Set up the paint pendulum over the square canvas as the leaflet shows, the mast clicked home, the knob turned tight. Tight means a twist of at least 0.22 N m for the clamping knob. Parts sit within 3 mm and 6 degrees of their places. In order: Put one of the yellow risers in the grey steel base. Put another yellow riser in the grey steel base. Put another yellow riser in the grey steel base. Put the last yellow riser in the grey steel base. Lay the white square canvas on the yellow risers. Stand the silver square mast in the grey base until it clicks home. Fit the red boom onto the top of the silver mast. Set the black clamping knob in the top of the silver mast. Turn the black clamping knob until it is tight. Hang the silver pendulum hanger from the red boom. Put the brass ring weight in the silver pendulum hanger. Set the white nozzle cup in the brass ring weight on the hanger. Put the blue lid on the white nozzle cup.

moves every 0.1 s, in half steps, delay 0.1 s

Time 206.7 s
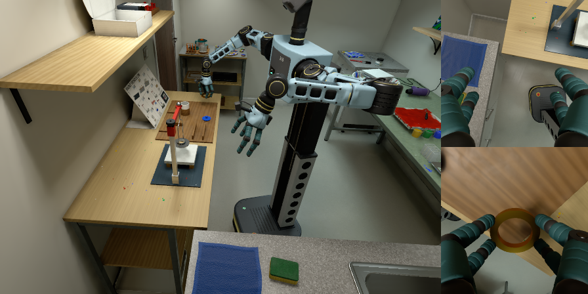C537 R482695657500600499436501577048t519469630i519533631m481534631r481467631e546597659 L531626428459591492483501599099t519558631i519443631m481442631r481558631e635579422

B482538562
Ri501476493m501475493r501524494 B483537559
Ri501476493m501475493r501524494 B486531549
Rt499514497i501476493m501475493r501525494 B491520533
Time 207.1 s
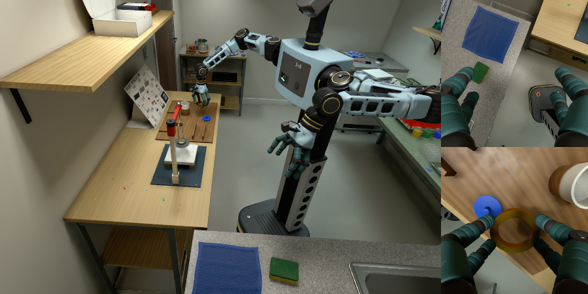C537 R478693619500600501424499565048t519469630i519533631m481534631r481467631e539597635 L566627401460591486466500594099t519558631i519443631m481442631r481558631e666579416

Ri501475493m501475493r501525493
Ri501475493m501474493r501525493
Ri501475493m501474493r501525493
Ri501475493m501474493r501525493
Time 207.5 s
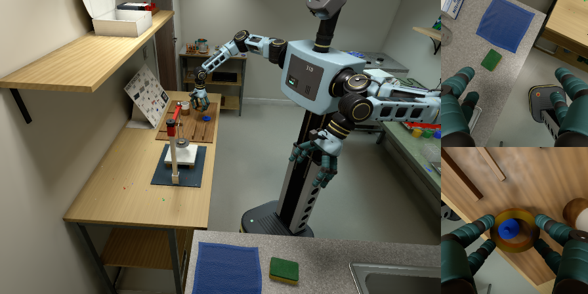C537 R477694613500600500421500562047t519469630i519532631m481534631r481467631e538597632 L573627398461591484463501593099t519558631i519443631m481442631r481558631e670580415

Ri501475493m501474493r501525493
Ri501475493m501474493r501525493
Ri501475493m501474493r501525493
Ri502475493m502474493r502525493
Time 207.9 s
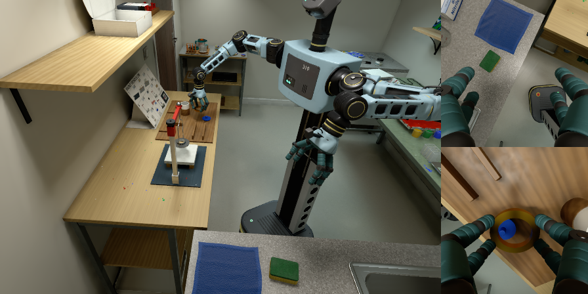C537 R477694612500600500421500562047t519469630i519532631m481534631r481467631e538597632 L573627398461591484463500593099t519558631i519443631m481442631r481558631e670579416

Ri502476493m502474493r502525493
Ri502476493m502474493r502525493
Ri502475493m502474493r502525493
Ri502475493m502474493r502525493
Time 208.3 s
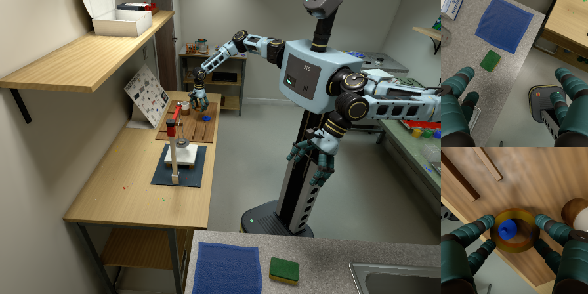C537 R476694613500600500421500562048t519469630i519532631m481534631r481467631e538597632 L572627398461591484463501593099t519558631i519443631m481442631r481558631e670579416

Ri502475493m502474493r502525493
Ri502475493m502474493r502525493
R503496492500498502500i502476493m502474493r502525493
R502496478i502476493m502474493r502525493
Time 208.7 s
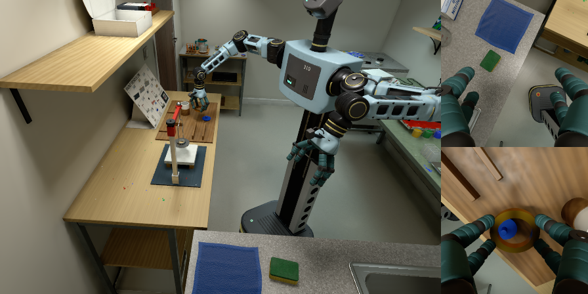C537 R477694613500600500421500562047t519469630i519532631m481534631r481467631e538597632 L573627398461591484463500593099t519558631i519443631m481442631r481558631e670579416

R504492450502494506500i502476493m502474493r502525493
R505488415505488510500i502475493m502474493r502525493
R506484383507484515500i502475493m502474493r502525493
R509482361507480517500i502475493m502474493r502525493
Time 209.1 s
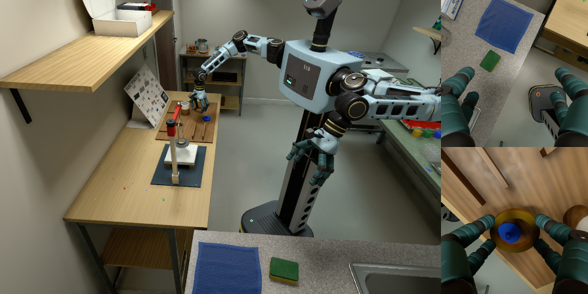C537 R477693604496600502419496558047t519469630i519532631m481534631r481467631e537597631 L572627398461591484463501593099t519558631i519443631m481442631r481558631e670579416

R508480351507480517500i502475493m502474493r502525493
R509480347507478517500i502476493m502474493r502525493
R507480347508478519500i502476493m502474493r502525493
R509480347506478520500i502476493m502474493r502525493e437508437
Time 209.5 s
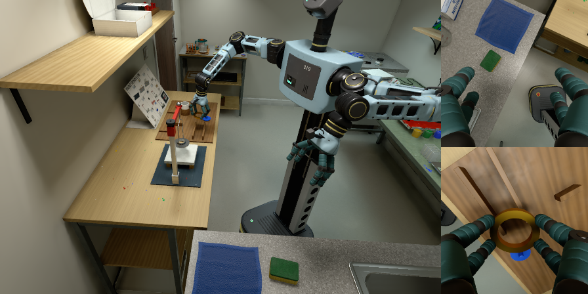C537 R478690580486599506414485548048t519469630i519532631m481534631r481467631e529598625 L573627398461591484463501593099t519558631i519443631m481442631r481558631e670579416

R509482347506478520500i502475493m502474493r502525493e431508423
R509480347506478520500i502475493m502474493r502526493e431506413
R509480347508478519500i502476493m502474493r502526493
R510480349508478519500i502476493m502474493r502525493
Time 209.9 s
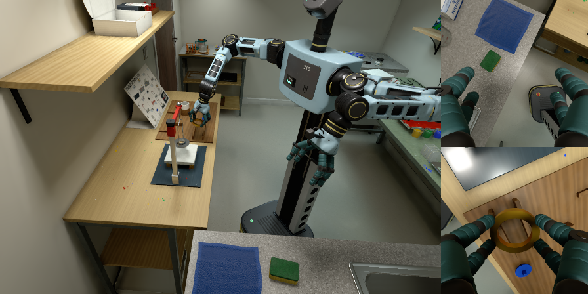C537 R479688556475596507411474536047t519469630i519532631m481534631r481467631e519599612 L573627398461591484463501593099t519558631i519443631m481442631r481558631e670579416

R510480349508478519500i502476493m502474493r502525493
R510482349507478517500i502476493m502474493r502525493
R510482353505480518500i502476493m502474493r502525493
R509482361505480518500i502476493m502474493r502525493
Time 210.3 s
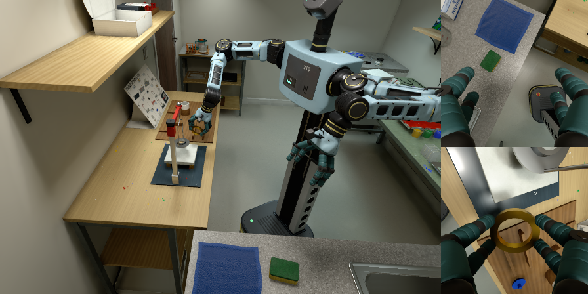C537 R480685531464593508410463524047t519469630i519532631m481534631r481467631e510602592 L573627398461591484463501593099t519558631i519443631m481442631r481558631e670579416

R508484383505484516500i502476493m502474493r502526493
R507486413503486512500i502476493m502474493r502525493
R504492448i502476493m502474493r502525493
R502494476i502476493m502474493r502525493
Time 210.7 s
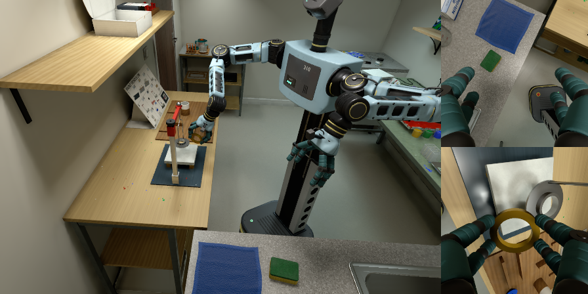C537 R480683512456589508412455515047t519469630i519532631m481534631r481467631e508603578 L573627397461591484463500593099t519558631i519443631m481442631r481558631e671579416

Ri502476493m502474493r502525493
Ri502476493m502474493r502525493
Ri502476493m502474493r502525493
Ri502476493m502474493r502525493
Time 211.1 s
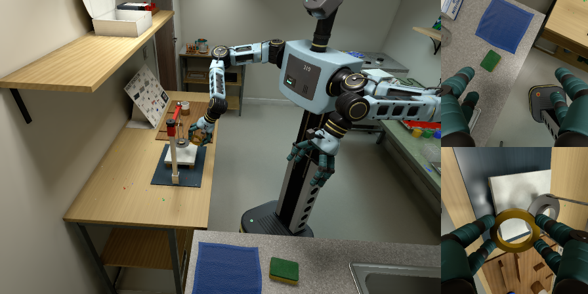C537 R480682510455589507412455514047t519469630i519532631m481534631r481467631e508603577 L573627398461591484463500593099t519558631i519443631m481442631r481558631e671579416

Ri502476493m502474493r502525493
Ri502476493m502474493r502525493
R502500506i502476493m502474493r502525493
R501500508i502476493m502474493r502525493
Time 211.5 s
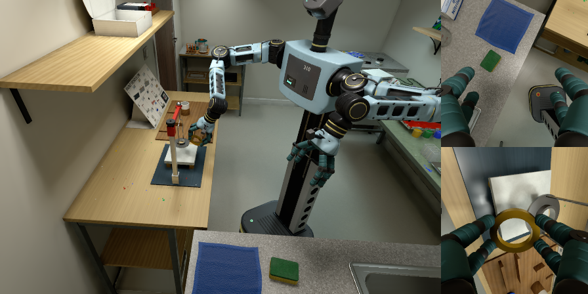C537 R481682510455589507412455514047t519469630i519532631m481534631r481467631e508603577 L573627398461591484463500593099t519558631i519443631m481442631r481558631e671579416

Ri502476493m502474493r502525493
Ri502476493m502474493r502525493
Ri502476493m502474493r502525493
Ri502476493m502474493r502525493
Ri502476493m502474493r502525493
R498498502i503476493m503474493r503525493
R488498505i503476493m503474493r503525493
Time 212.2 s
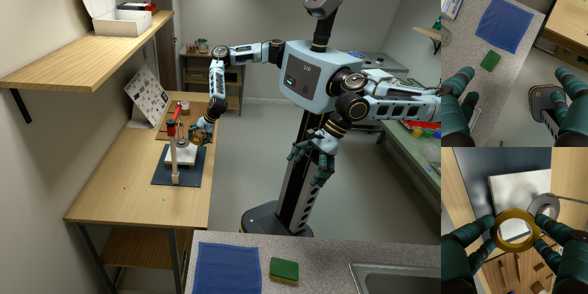C537 R480683511455589507412455514047t519469630i519532631m481534631r481467631e508603578 L573627398461591484463500593099t519558631i519443631m481442631r481558631e670579416

R474500506500498502500i503476493m503474493r503525493
R458500507i503476493m503474493r503525493
R449502510i503476493m503474493r503525493
R445500511i503476493m503474493r503525493
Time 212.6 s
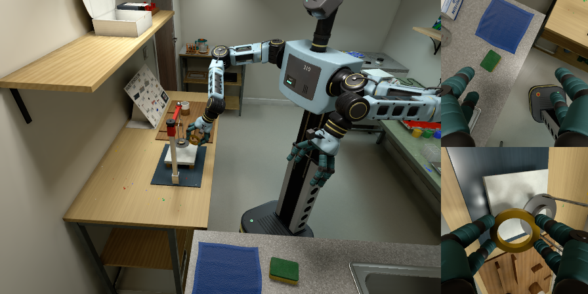C537 R476683511455589507412454513047t519469630i519532631m481534631r481467631e508603578 L573627398461591484463500593099t519558631i519443631m481442631r481558631e670579416

R445500513500500500500i503476493m503474493r503525493
R449500510i503476493m503474493r503525493
R455500510i503476493m503474493r503525493
R466500507i503476493m503474493r503525493
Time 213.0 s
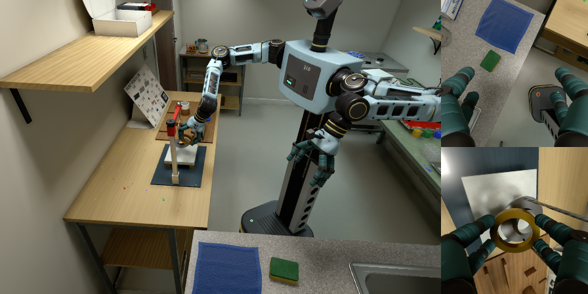C537 R467683512455589507412455513047t519469630i519532631m481534631r481467631e508603577 L573627398461591484463500593099t519558631i519443631m481442631r481558631e671579416

R476500506i503476493m503474493r503525493
R484500505i503476493m503474493r503525493
R490498505i503476493m503474493r503525493
R494498504i503476493m503474493r503525493
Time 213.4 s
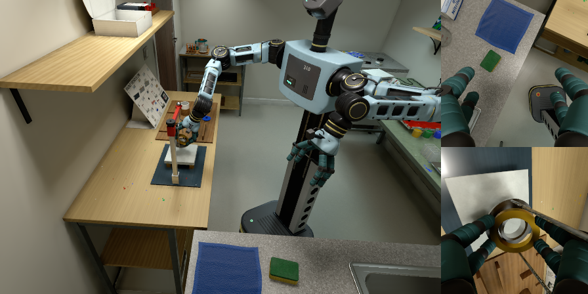C537 R463684513455589507412455513047t519469630i519532631m481534631r481467631e508604577 L573627398461591484463500593099t519558631i519443631m481442631r481558631e671579416

Ri503476493m503474493r503525493
Ri503476493m503474493r503525493
Ri503476493m503474493r503525493
Ri503476493m503474493r503525493
Rt499513498i503477494m503476494r503524494
Rt500506499i501489498m501488498r501512498
Rt500499500i500501500m500501500r500499500
Rt500498500i500503500m500503500r500498500
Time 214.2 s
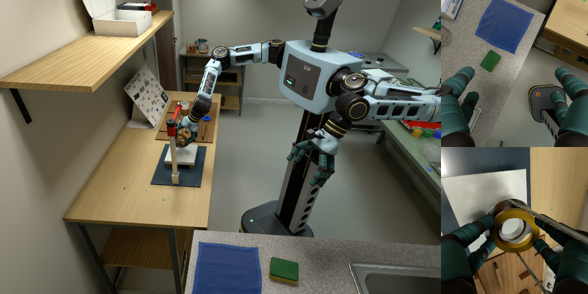C537 R462684513455589507412454513049t519468631i519533631m481534631r481466631e508604576 L573627398461591484463500593099t519558631i519443631m481442631r481558631e671579416

Rt500496500i500504500m500504500r500496500
Ri500503500m500503500
Rt500497500i500503500m500502500r500498500
Rt500498500
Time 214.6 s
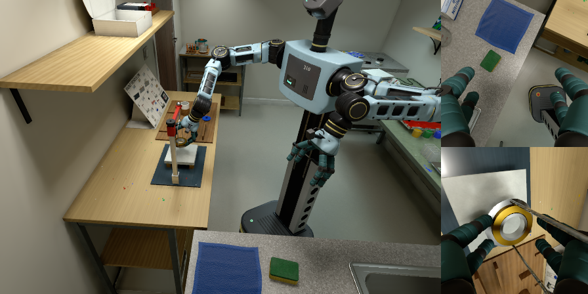C537 R462683513455589507412454513056t519464631i519537631m481538631r481462631e508604577 L573627398461591484463500593099t519558631i519443631m481442631r481558631e671579416

Rt500498500
R508498501
R518496501
R542494497
R568492492
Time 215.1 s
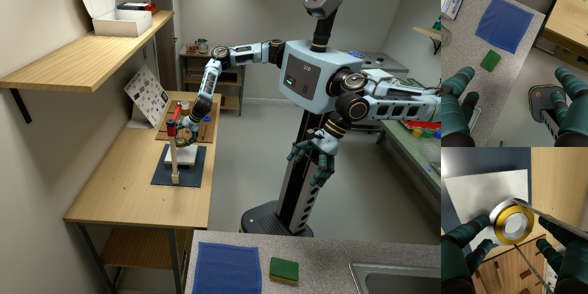C537 R464683513455589507412454513059t519462631i519538631m481538631r481462631e508603577 L573627398461591484463500593099t519558631i519443631m481442631r481558631e671579416

R591478488
R605458487e496474504
R591424488e496464504
R560392495e497450510
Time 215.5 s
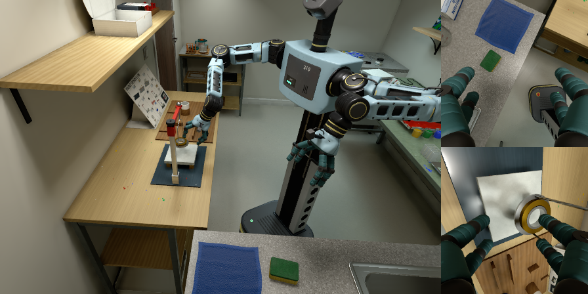C537 R479678510454589506412454513059t519462631i519538631m481538631r481462631e508600578 L573627398461591484463500593099t519558631i519443631m481442631r481558631e671580416

R530366500 Le500500498
R510354503
R502350504
R498346504500502498500t500501500i500499500m500499500r500501500e505430512
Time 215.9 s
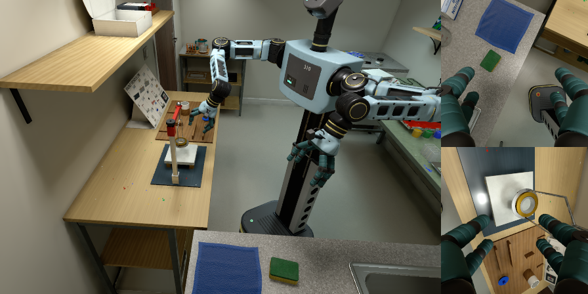C537 R483656510455589506412454513059t519462631i519538631m481538631r481462631e508592582 L573627398461591484463500593099t519558631i519443631m481442631r481558631e670579416

R492358505494512499500t500512500i500488500m500488500r500512500e505440514
R487378507486524497500e507450513
R481406508478534498500t500511500i500489500m500488500r500512500e505470514
R477436510474540498500t500507499i500488498m500488498r500512498
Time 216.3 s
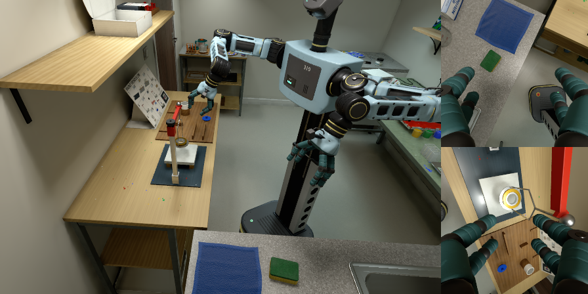C537 R481635510456590505413457525038t519473631i519528631m481528631r481472631e509583584 L573627398461591484463500593099t519558631i519443631m481442631r481558631e670580416

R475458512474542498500t500502500i500497500m500497500r500503500
R475476512472544496500t500510498i500485496m500485496r500515496
R475484510472544496500t500499501i500502501m500502501r500498501
R475490510472544496500
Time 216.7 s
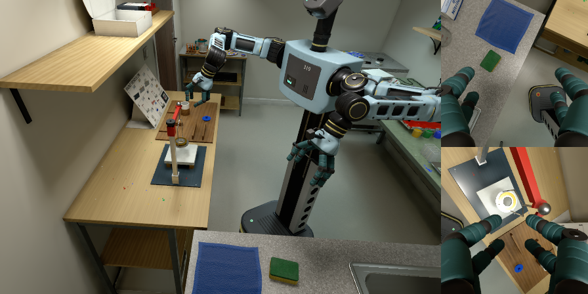C537 R477630512459591501422464551021t519480630i519518629m481518629r481482629e509583587 L573627398461591484463500593099t519558631i519443631m481442631r481558631e670579416

R477494510472542498500
R477496510472542498500
R477498512472544498500
R477498512472544498500
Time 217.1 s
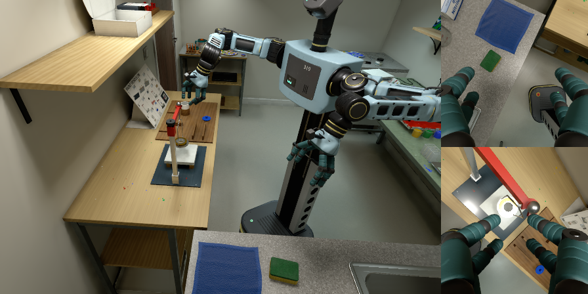C537 R473629513460592497436475573033t519475631i519524631m481524631r481476631e509584590 L573627398461591484463500593099t519558631i519443631m481442631r481558631e670579416

R477498510470544498500
R477500510470542498500
R477500510472542498500
R477500510474538498500
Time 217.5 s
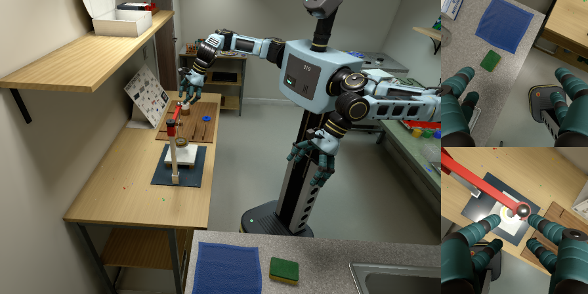C537 R469629514460591491456489589033t519475631i519524631m481524631r481476631e510586592 L573627398461591484463500593099t519558631i519443631m481442631r481558631e670579416

R481498510478532498500
R485498507484524497500
R490498505490516499500
hold
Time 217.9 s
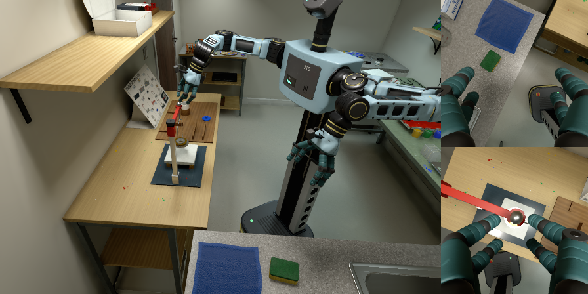C537 R466629514460591488470499596033t519475631i519524631m481524631r481476631e510587594 L573627398461591484463500593099t519558631i519443631m481442631r481558631e670579416

hold
hold
R502502504
R500510504
R500520506
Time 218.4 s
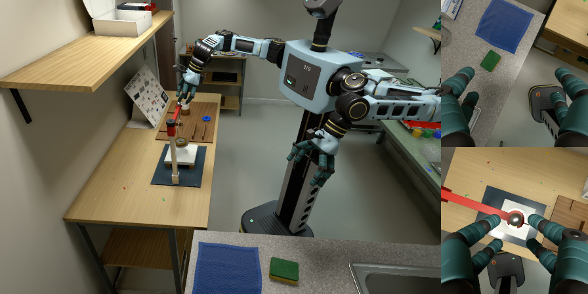C537 R465629515459591488472500596033t519475631i519524631m481524631r481476631e510587594 L573627398461591484463500593099t519558631i519443631m481442631r481558631e670579416

R500532504
R500538504
R500536504
R500528504
